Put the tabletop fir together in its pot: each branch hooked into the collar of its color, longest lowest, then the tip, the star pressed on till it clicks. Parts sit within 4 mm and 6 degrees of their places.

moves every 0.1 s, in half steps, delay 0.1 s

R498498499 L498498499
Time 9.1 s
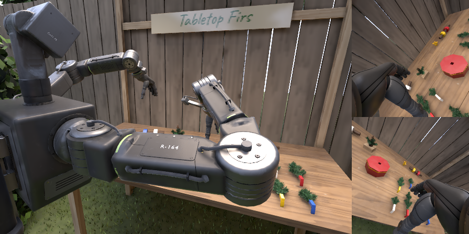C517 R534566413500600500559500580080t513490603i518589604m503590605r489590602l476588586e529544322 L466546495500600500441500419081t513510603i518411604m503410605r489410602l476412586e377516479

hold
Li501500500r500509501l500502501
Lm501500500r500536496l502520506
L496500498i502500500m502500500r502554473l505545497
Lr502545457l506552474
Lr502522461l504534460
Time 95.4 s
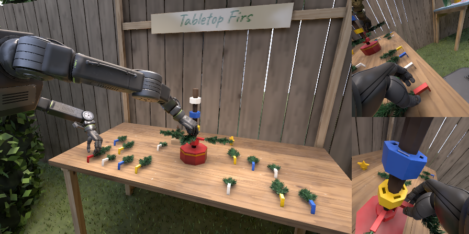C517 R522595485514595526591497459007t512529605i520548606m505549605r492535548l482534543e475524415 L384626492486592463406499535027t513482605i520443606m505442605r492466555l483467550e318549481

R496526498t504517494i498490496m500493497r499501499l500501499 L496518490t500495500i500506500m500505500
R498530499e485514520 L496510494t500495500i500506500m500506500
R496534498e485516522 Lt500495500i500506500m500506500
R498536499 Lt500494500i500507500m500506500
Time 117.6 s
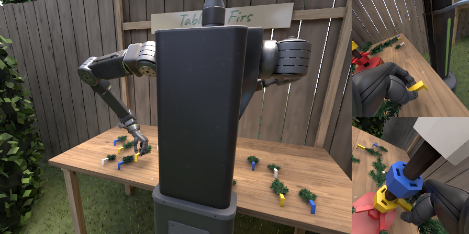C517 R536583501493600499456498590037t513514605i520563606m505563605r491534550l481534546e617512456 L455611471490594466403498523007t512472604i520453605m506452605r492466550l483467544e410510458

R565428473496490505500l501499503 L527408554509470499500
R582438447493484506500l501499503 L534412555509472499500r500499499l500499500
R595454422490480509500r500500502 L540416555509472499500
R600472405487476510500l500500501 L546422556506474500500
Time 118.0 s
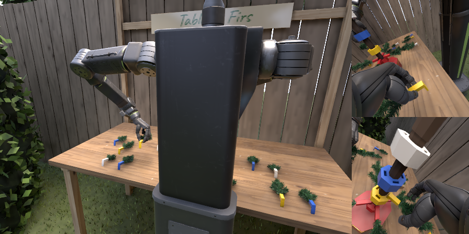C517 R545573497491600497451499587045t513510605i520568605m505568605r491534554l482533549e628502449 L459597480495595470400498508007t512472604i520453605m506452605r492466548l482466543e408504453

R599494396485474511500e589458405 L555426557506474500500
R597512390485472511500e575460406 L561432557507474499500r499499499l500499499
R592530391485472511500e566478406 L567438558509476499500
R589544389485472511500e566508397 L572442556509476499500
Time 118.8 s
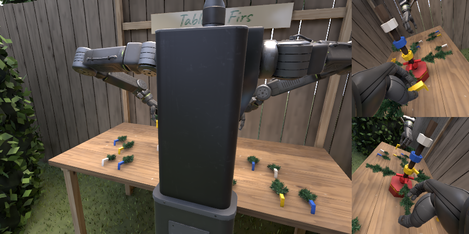C517 R574581465484597479429503570045t513510605i520568605m505568605r491534555l482533550e651504416 L479578498502597476402498482007t512472604i520453605m506452605r491464547l482465543e410505458

R573584396487474510500 L590468550506480500500
R572584398487474510500 L592472551506480500500
R572586398487474510500 L594478549507480499500
R572584398487474510500 L595480548507482499500
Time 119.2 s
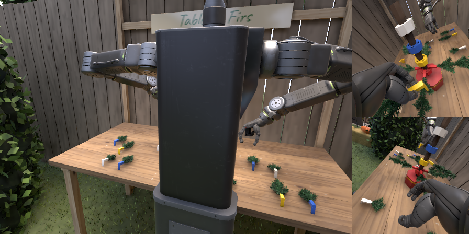C517 R585594448482594470420503560045t513510605i520568605m505568605r491534555l482533550e654512402 L493574507504598480404498472007t512472604i520453605m506452605r491464547l482465543e415509467

R574582398487472510500 L597484544507482499500e554516568
R575580397487472510500 L595488541507482499500
R578574398487472510500 L588498527506484500500
R578568398487474510500 L577510512506488500500t503485495m499508496r500499499
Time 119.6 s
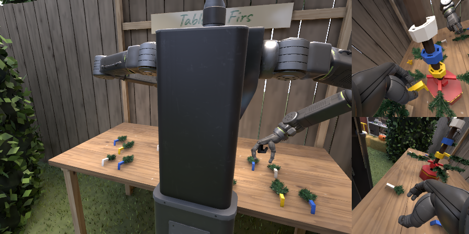C517 R597607433482590461412502547045t513510605i520568605m505568605r491534555l482533550e654517394 L509572514506598483407499462007t512472604i520453605m506452605r491464547l482465543e423511477

R571554410488476508500 L558520491504492500500
R558540427491480507500e498510495 L539522479
R539524453e498506499 L519518480
hold
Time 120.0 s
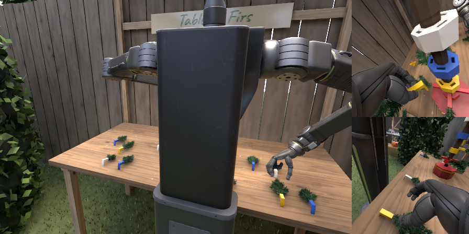C517 R608615419482587454407500536045t513510605i520568605m505568605r491534555l482533550e653520392 L518574514507599485409500458007t513472604i520453605m505452605r491464547l482465543e428514481

hold
R502500496
hold
hold
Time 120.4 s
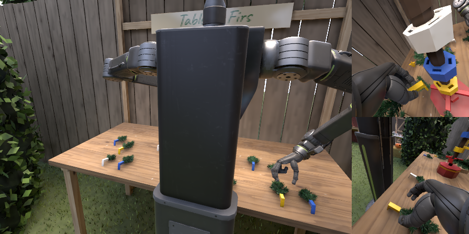C517 R609616417483586453406500534045t513510605i520568605m505568605r491534555l482533550e653520391 L518575513507599485409500458007t513473604i520453605m505452605r491464547l482465543e428514481

hold
hold
L497500497
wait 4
R492514493t500505500i500495500m501495500 L510498471503496499500
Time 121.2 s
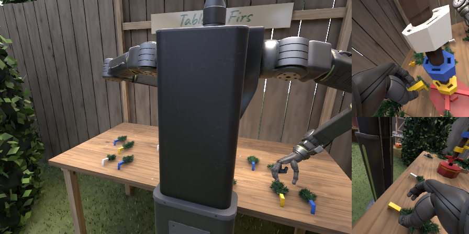C517 R609616417483586453406500534045t513510605i520568605m505568605r491534555l482533550e653520391 L518576512507599486409500458007t513473604i520453605m505452605r491464547l482465543e428514481

R485528485 L519498449504492500500
R479542478t500505500i500495500 L519502449
R478548476t500504500i500495500m500495500 L512508466504496500500
R480548475t500504500i500494500m500495500 L504516484
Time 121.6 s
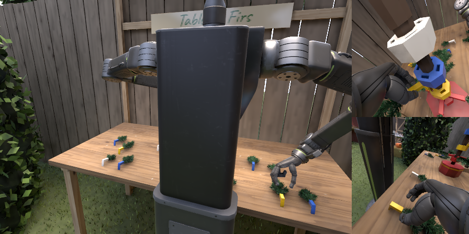C517 R607622415483586453406500534034t513515605i520562606m506563605r491534555l482533550e652523393 L521576506507599488411501455007t513473604i520453605m505452605r491464547l482465543e427515480

R484544476t500504500i500494500 L500522494
R489536480t500504500i500494500m500495500 L499528497
R492530484t500505500i500494500m500495500 L499532497
R495520487t500505500i500494500m500495500 L499536497
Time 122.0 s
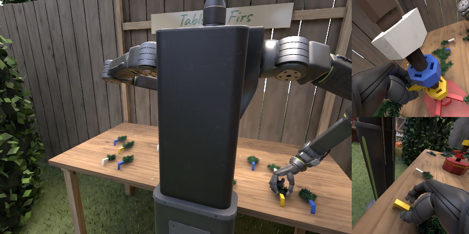C517 R605628411483586453406500534021t513521605i520554606m506556605r491534555l482533550e651527394 L521581506508599488411501455007t513473604i520453605m505452605r491464547l482465543e428516480

R497510492t500505500i500494500m500495500 L499538497
Rt500505500i500494500m500495500 L499528497
Rt500505500i500494500m500495500
Rt499505500i500494500m500495500
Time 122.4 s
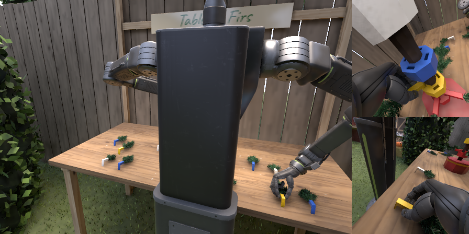C517 R605629411483586453406500534011t513525605i520548606m506550605r491534555l482533550e651528394 L521585506508599488411502455007t513473604i520453605m505453605r491464547l482465543e428518480

Rt499501499i500498499m500495500
Rt500500499m500495500
Rt500506498i499495498m500499499
Rt501513497i499493498m499498498r500500499l500500499
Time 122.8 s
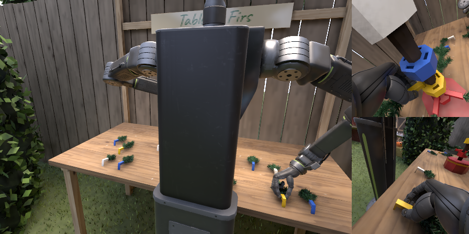C517 R605629411483586453406500534009t513524605i520546605m506547606r491534555l482533550e651528394 L521585506508599488411502455007t513473604i520453605m505453605r491464547l482465543e428518480

Rt501519495i498491498m499496497r500500497l501500498
R498496499t502519494i498491497m499494497 Lt501492498i499504499m500504499
R498492499i497490497m500493497l501501498 Lt500499500i500501500m500501500
R499478502t502516494i497490496r500500498l501500498 Lt500501500i500499500m500499500
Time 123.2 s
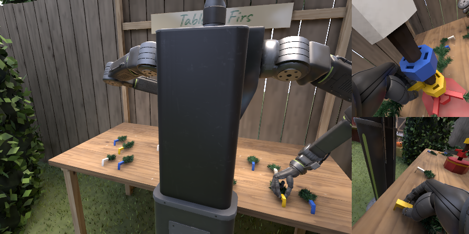C517 R605629411483587453406500534007t512527605i521546606m505548605r491534553l482533548e651528394 L521585506508599488411502455008t513473604i520453606m505452605r491464547l482465543e428518480

R498460504m499492496r500500498e511470494 Lt500502500i500498500m500498500
R497446512500504500500t503516495r500500498l500500498 Lt500502500i500498500m500497500
R496438524501512498500 Lt500502500i500497500m500497500
R496438537501518498500r500500498l500500498 L497490501t500508500i500490500m500491500r500501503l500501503
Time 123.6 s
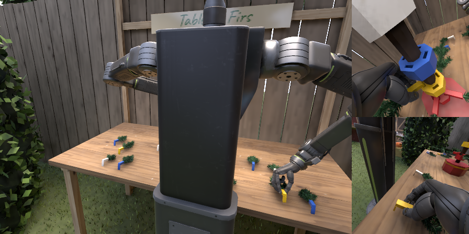C517 R604622413482587453407501536007t512527605i520546606m505548605r492534550l482533546e653523392 L521585506508599488411501455013t513476605i520450606m505449605r491464547l482465543e428519480

R496440548501522498500 L495478507t500513500i500485500m500486500
R494444556501526498500 L488460513t500513500i500484500m500485500r500502506l500502505
R492446562502528496500t503517494r500501498l500501499 L475440520498500499500t500508500m500489500r500500503l500501503
R493448564502528496500 L450430512494502498500r500500503l500500503
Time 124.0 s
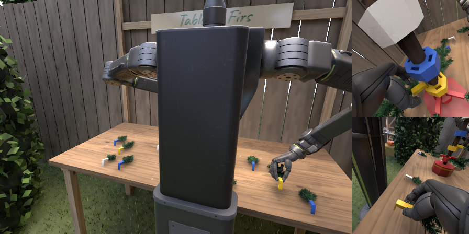C517 R604613421478587456412502548007t512527605i520546606m505547605r492534549l482533544e654518389 L519581507507599488411501455042t512488605i520434606m505434605r491466552l482467547e427516480

R493450564502528496500 L421432498490506498500r500500502l501500501
R493452564502528496500 L398450475486512497500l501500501
R495452565502528496500 L383476454483514495500l500500501
R495454565502530496500 L381506438479516494500r500500501l500500501
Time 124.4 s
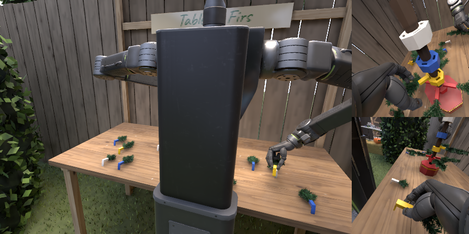C517 R603606431474588460420504561007t512527605i520546606m505547605r492534548l482534544e654515388 L506572505508598482409500459045t512489605i520432606m505432605r492465554l482467549e418510470

R495454565502530496500e503480508 L386538430476516495500l500500501
R495454565502528496500 L397564423476518495500r500500501
R497456566502528496500 L406584423476518495500
R497454566502528496500 L415598422476516495500r500501501
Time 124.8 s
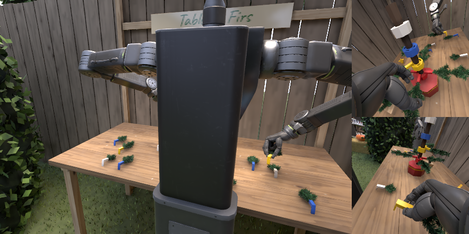C517 R602599442470589465431505572007t512527605i520546606m505547605r492534548l482534544e655512390 L489580494509595470405499468045t512489605i520432606m505432605r492465555l482467549e411507460

R497454566503528497500 L421606424478516495500
R497452566503528497500 L424610426478516495500
R496450563503528497500 L425612430480516496500
R496454557502526496500 L427604440480516496500
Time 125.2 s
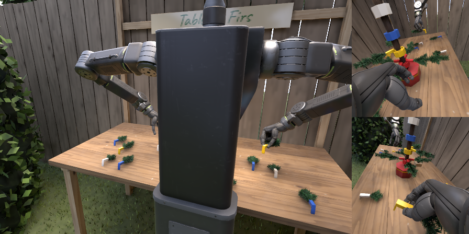C517 R601592453467590471443505582007t512527605i520546606m505547605r492534548l482534544e655510392 L477596482509590457403498476045t512489605i520432606m505432605r492466556l482467550e411509459

R497460549502522496500 L435586452484514496500
R497470533501516498500 L452562465488510497500
R499482519
L486516488
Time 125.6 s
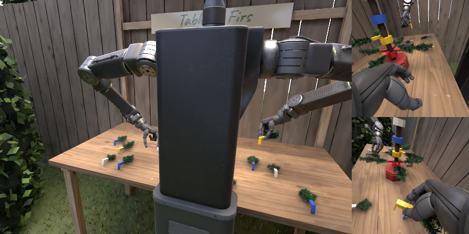C517 R601586459465590474451506587007t512527605i520546606m505547605r492534548l482534544e655508393 L469608476508586450402499482045t512489605i520432606m505432605r492466556l482467550e412513461

hold
hold
hold
hold
B499502498
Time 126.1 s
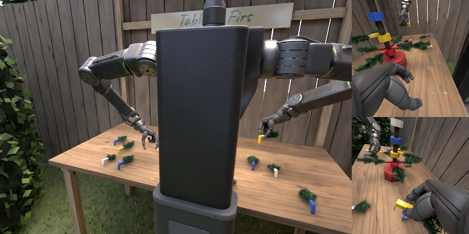C517 R601586460465590475452506587007t512527605i520546606m505547605r492534548l482534544e655508393 L468609475508586450402498482045t512489605i520432606m505432605r492466556l482467550e412514461

B497508494
B493516488
L496500498 B489525481
B486534474
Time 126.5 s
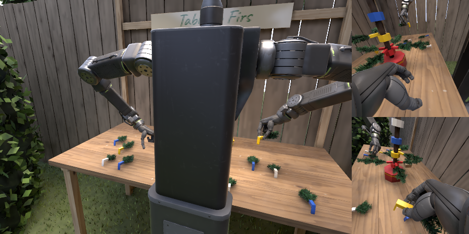C517 R597586456464590476455506589007t512527605i520546606m505547605r492534548l482534544e648508388 L465608477505586450401498486045t512489605i520432606m505432605r492466556l482467550e408514464

B483542469
B481549464
R497498501 B479554459
B477559455
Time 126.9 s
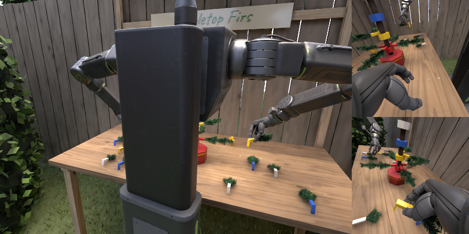C517 R582586448462590480464506593007t512527605i520546606m505547605r492534548l482534544e626508375 L452608482500586449400498496045t512489605i520432606m505432605r492466556l482467550e395514476

B475562453
B475565452
B475566451
B475565451
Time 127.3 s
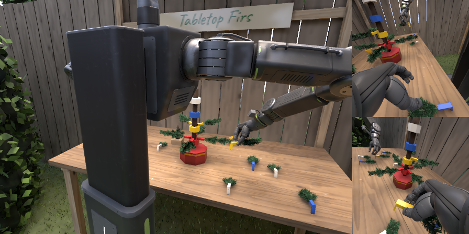C517 R559586439459590486478506597007t512527605i520546606m505547605r492534548l482534544e593508361 L436608491493586450401498511045t512489605i520432606m505432605r492466556l482467550e379514493

B475564452
B476561454
B478557457
B480551461
